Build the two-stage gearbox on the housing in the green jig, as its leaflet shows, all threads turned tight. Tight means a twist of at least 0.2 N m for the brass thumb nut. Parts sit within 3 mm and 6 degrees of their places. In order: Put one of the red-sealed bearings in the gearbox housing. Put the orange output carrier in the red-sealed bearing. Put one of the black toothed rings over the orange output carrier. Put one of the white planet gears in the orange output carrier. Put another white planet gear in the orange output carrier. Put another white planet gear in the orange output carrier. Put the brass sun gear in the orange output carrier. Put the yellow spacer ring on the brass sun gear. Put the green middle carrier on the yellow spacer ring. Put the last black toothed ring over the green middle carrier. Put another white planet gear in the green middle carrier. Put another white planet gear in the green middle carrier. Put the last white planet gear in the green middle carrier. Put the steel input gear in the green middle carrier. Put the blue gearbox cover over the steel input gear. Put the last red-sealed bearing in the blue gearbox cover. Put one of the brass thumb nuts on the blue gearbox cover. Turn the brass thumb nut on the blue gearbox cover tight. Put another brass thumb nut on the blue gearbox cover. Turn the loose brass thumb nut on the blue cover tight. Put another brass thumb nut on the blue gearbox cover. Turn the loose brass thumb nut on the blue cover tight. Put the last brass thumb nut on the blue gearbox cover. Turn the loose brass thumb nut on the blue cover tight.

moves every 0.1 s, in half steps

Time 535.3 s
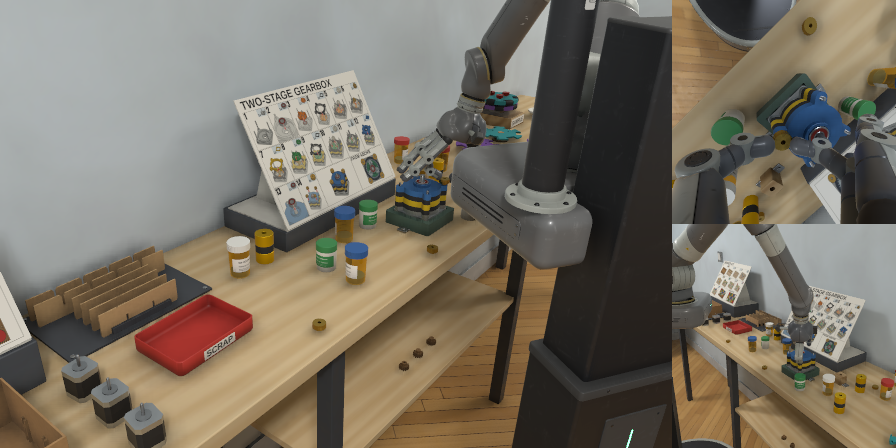C526 R570642589476597500403476499017t500477658i530604673m500517660r470599675e617495542

R500500498500602500500
R500500498500600500500
R498500498500596500500
R498500498500586500500
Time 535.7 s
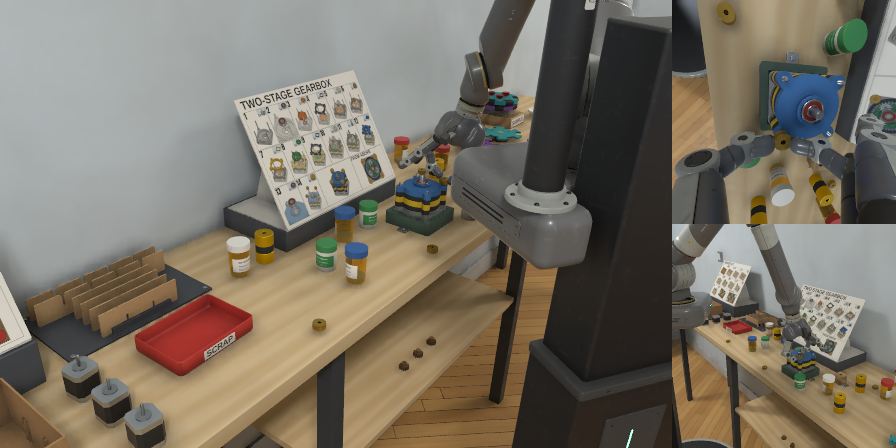C526 R570642589482597517429475566017t500477658i530604673m500517660r470599675e603488537

R498500498500570500500
R498500500498550500500
R498498500498524498500
hold
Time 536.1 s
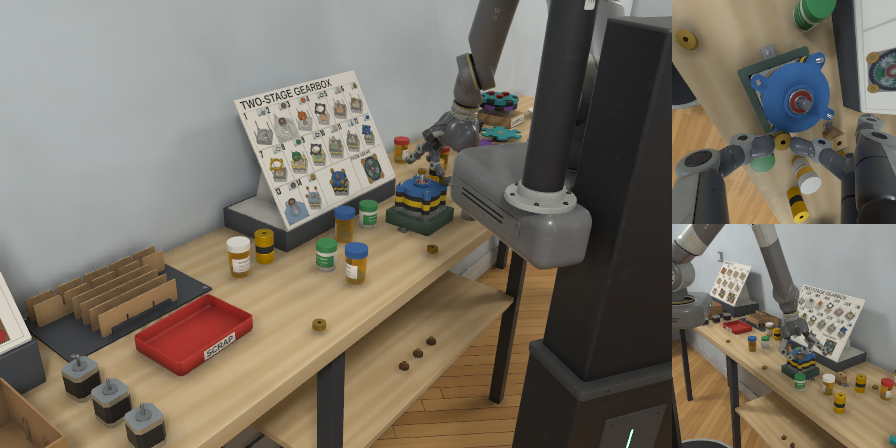C526 R570642590488597521453476585017t500477658i530604673m500517660r470599675e591486535

hold
R500500500500496500500t500505498m500493496r500499500
R500500500500494500500t500502499i500502499m500497498
R500500500500486500500t500499500i500501500m500501500r500501500
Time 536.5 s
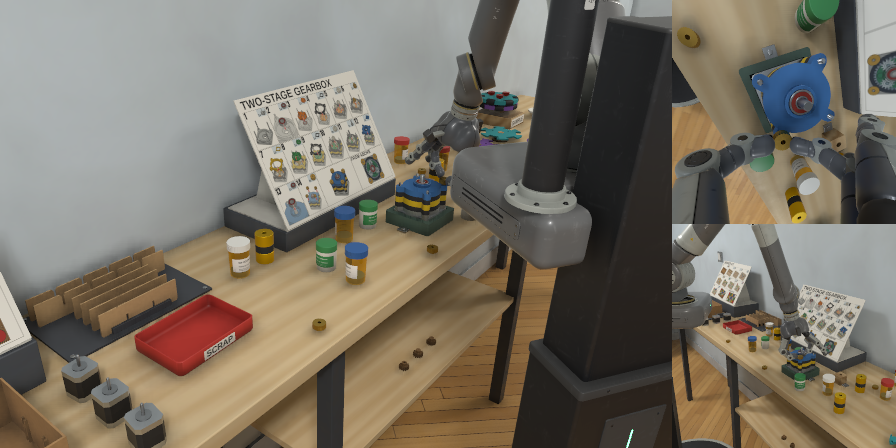C526 R570642590488597521450476583017t500477658i530604673m500517660r470598675e591486535

R500500500500472500500t500498500m500502500r500501500
R500500500500448500500t500496500m500504500
R502500500500424500500
R502500502500408502500i500503498m500504500r500503498
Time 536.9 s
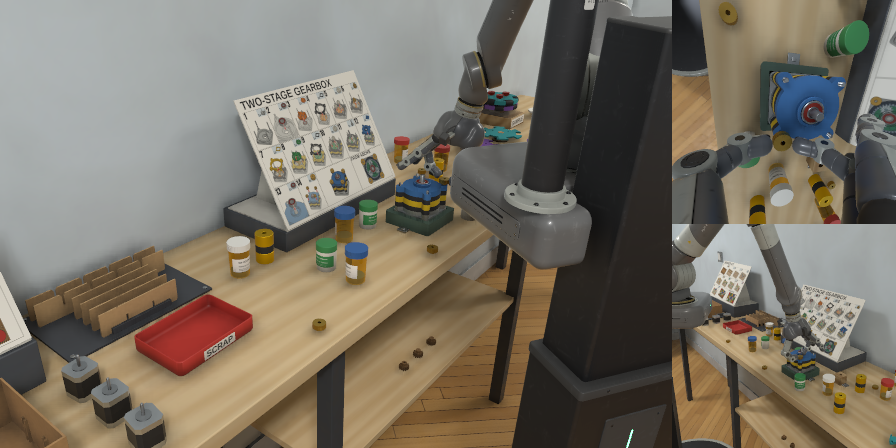C526 R570642589480597513418476552024t500474658i530603673m500521660r470599675e602488537

R502500502498398502500t500501500i500509494r500511493e584532523
R500500502498394500500i500515489r500518488
R498500500500392500500i500512491r500516489
R500502500500390500500i500507495r500514490
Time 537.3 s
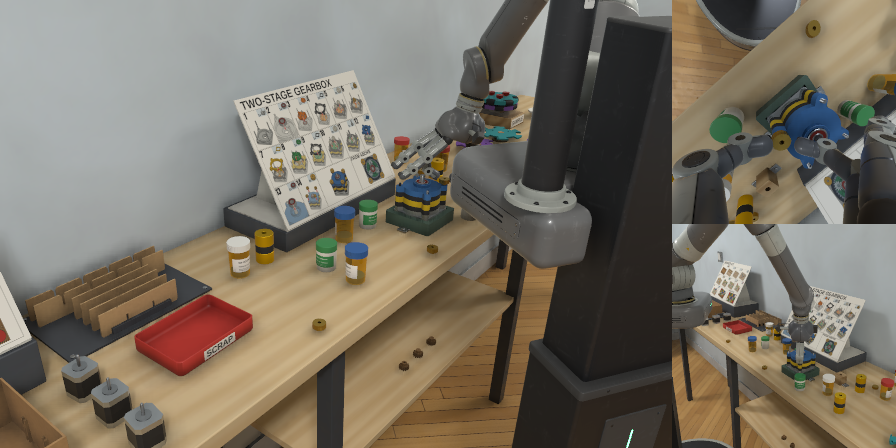C526 R569642589477597497404476484025t500474658i530613667m500523661r470615665e617495542

R502500502498392500500i500505496
R500500502498392500500i500505496
R498502500498392500500i500505496r500502498
R498502498500390498500i500505496
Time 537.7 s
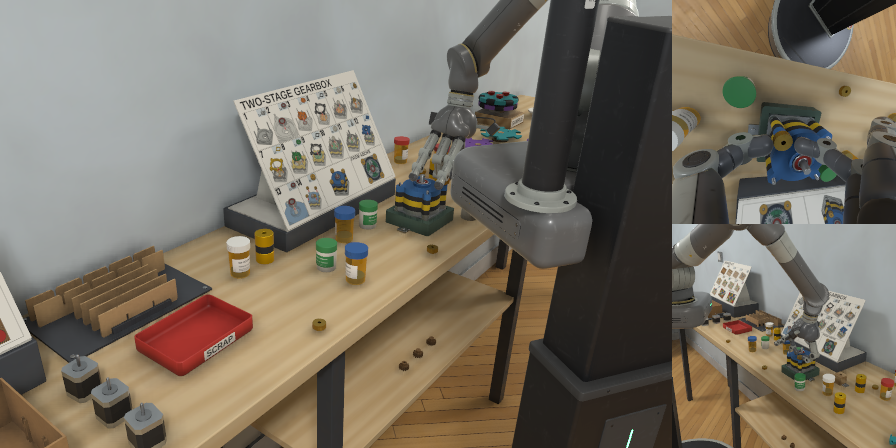C526 R570642589489597479457476413025t500475658i530616664m500523661r470623658e621504548

R496500499500390498500i500505496
R498500498500404498500i500505496r500501499
R498500500500424498500i500505496r500501499
R500500498500450498500i500505495
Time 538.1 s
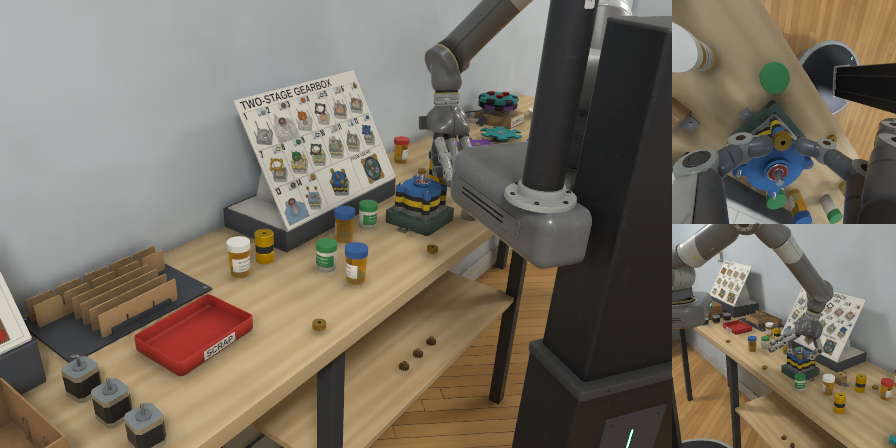C526 R570642589505597476521476405025t500475658i530622660m500523661r470624657e616507552

R498500498500478498500
hold
R500500500500502500500
hold
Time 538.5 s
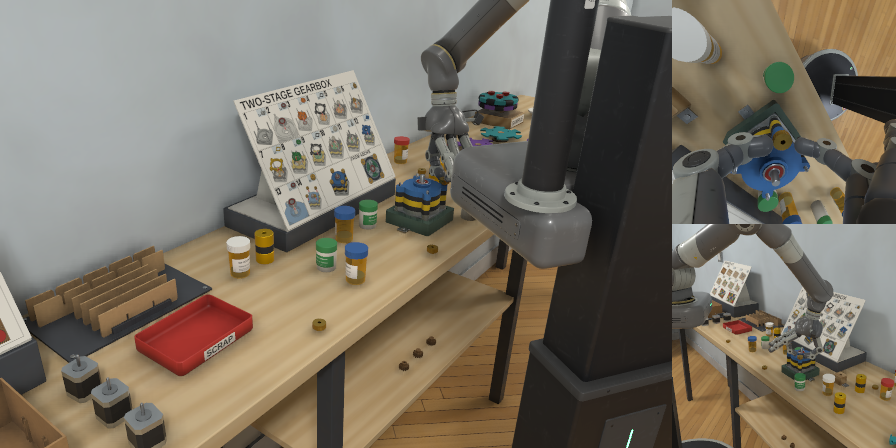C526 R570642589506597477525476406025t500475658i530625657m500523661r470625657e615507552

Rt500505500m500494500
hold
Rt500501500m500494500
Rt500499500m500494500
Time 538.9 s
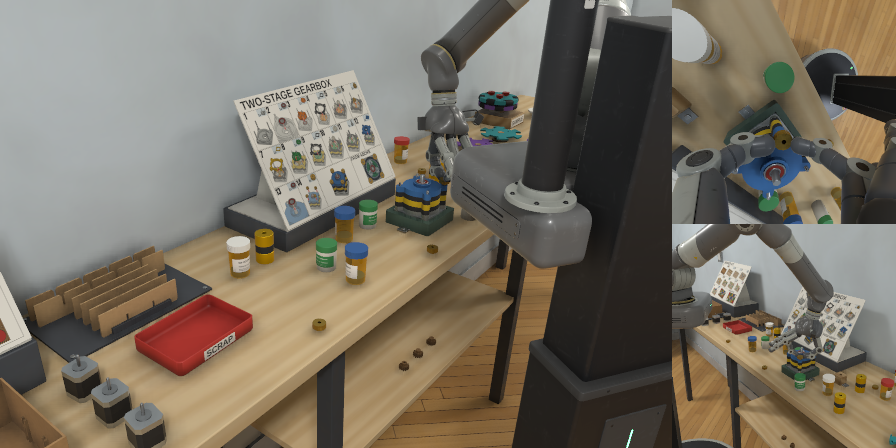C526 R570642589506597477525476406018t500477658i530625657m500518661r470625657e615507552

Rt500501499i500499501m500497498
Rt500503498i500496504m500496497r500496504
R500502500t500506497i500493506m500493495r500493506
Ri500493506r500493506
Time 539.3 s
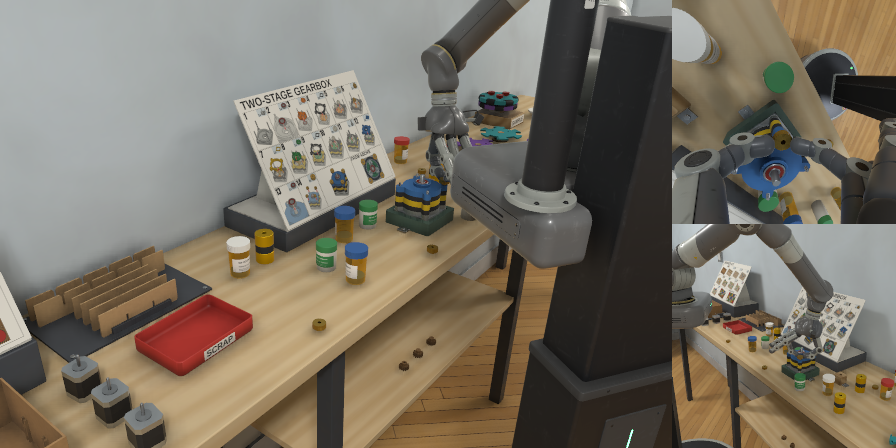C526 R570642589506597477525476406018t500477658i530620661m500518661r470620661e615507552

R500500500500502500500i500492506m500491496r500492506
R500500500500508500500i500492506r500492506
R500500500500524500500i500492506r500492506
R500500500500546500500i500492505r500492505
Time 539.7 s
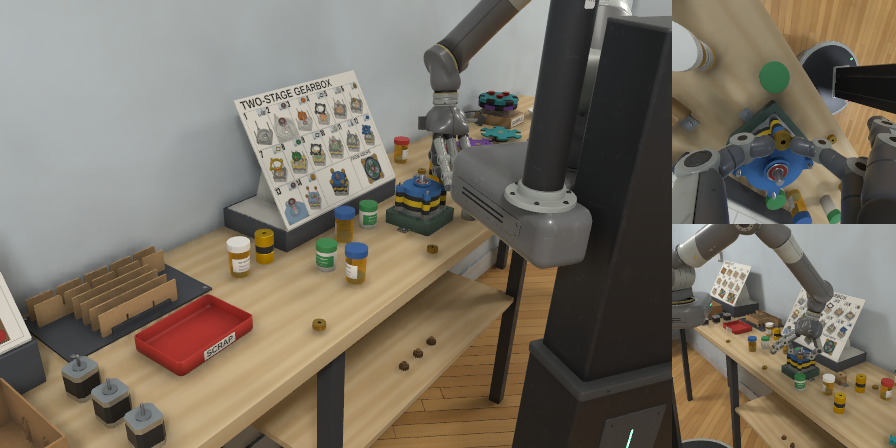C526 R570642589504597476517476404018t500477658i530612667m500518661r470612667e615507552

R500500500500568500500i500492505r500492505
R502500500500588500500i500492505r500493504
R502500498500598500500i500492505r500493504
R500500498500602500500
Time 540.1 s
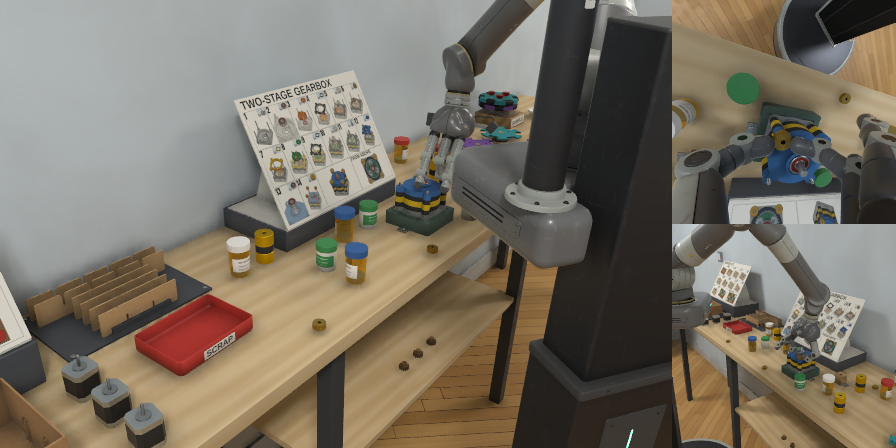C526 R570642589487597480448476418018t500477658i530601674m500518661r470602673e620505549

R500500498500602500500i500497501r500495502
R500500498500602500500
R500500498500602500500i500499500r500497501
R500500498500602502500i500497501r500496501
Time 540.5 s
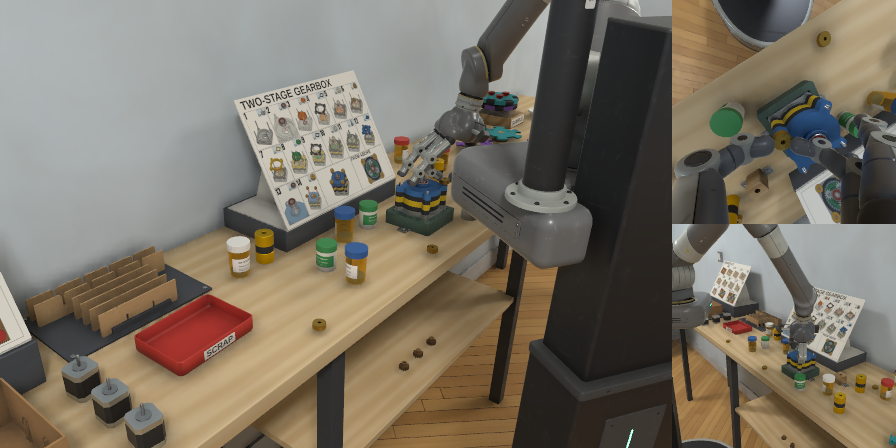C526 R570642589477597493407476471018t500477658i530598675m500517661r470597675e619497543

R500500498500602502500
R500500498500600500500
R498500498498598500500
R498500498498596500500
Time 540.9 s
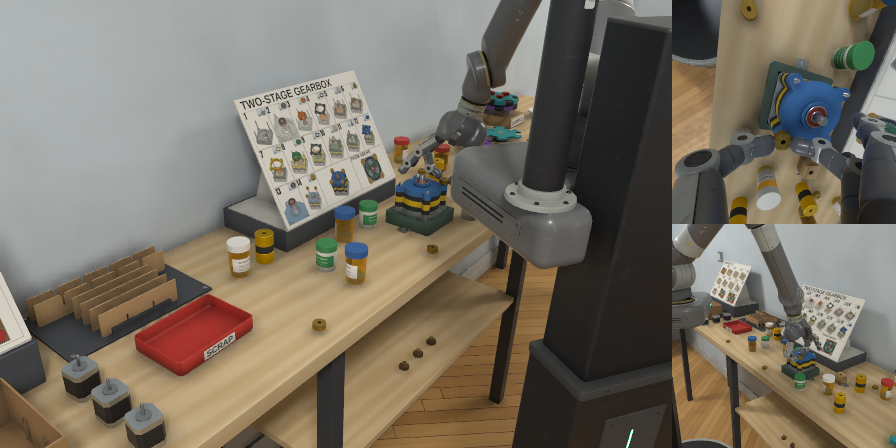C526 R570642589479597513419475553017t500477658i530596676m500518661r470594676e609490538

R498500500500588500500
R498500500500572498500
R498500500500550498500
R498500500500524500500
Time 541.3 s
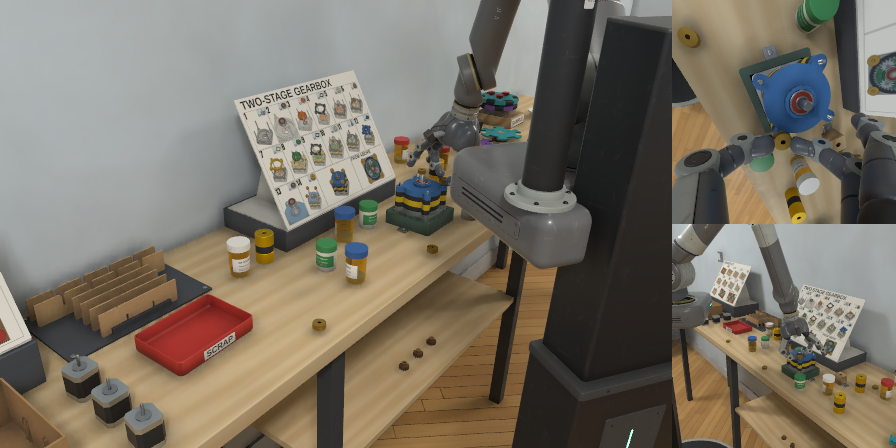C526 R570642589488597521453475585017t500477658i530596676m500517661r470594676e592486535

hold
hold
R500500500500496498500t500503499m500495497
R500500500500492498500t500501500m500499500
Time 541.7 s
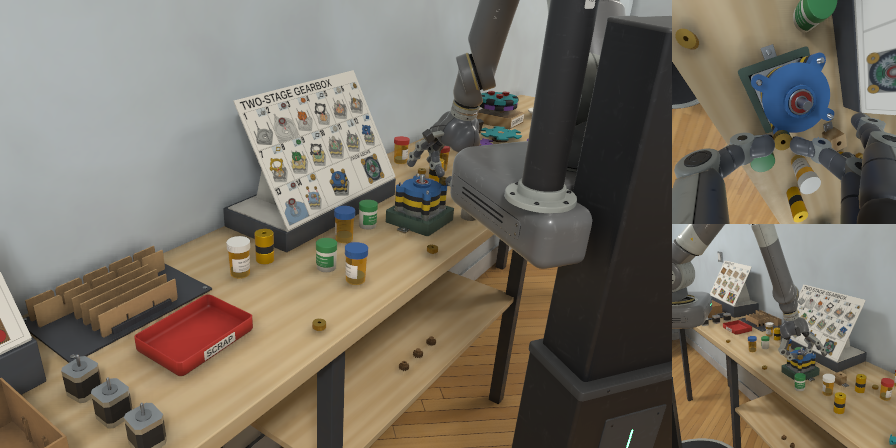C526 R570642589488597521453476585017t500477658i530596676m500517661r470594676e591486535

R500500500500484500500t500499500m500501500
R500500500500474500500t500497500m500503500
R500502500500450500500t500496500m500504500
R500502500500426500500i500502499m500504500r500502499
